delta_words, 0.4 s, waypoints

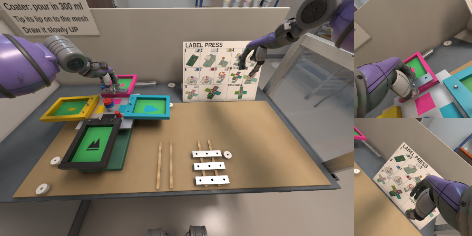R 281 236 454, 0 100 0, -29 0 96, 39, tips 15 20 124, 24 73 125, 6 74 125, -10 40 66. L -284 326 447, 3 100 2, 6 2 -100, 19, tips 15 -29 124, 24 -63 126, 7 -63 125, -11 -43 56. Base. Head -3 50. Camera 465, 0 76 65, 100 0 0

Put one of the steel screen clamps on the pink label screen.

R right 0 open 1t500499500i500500500m500500500r500500500 L right 0 open 6t500503500i500496500m500497500r500500500
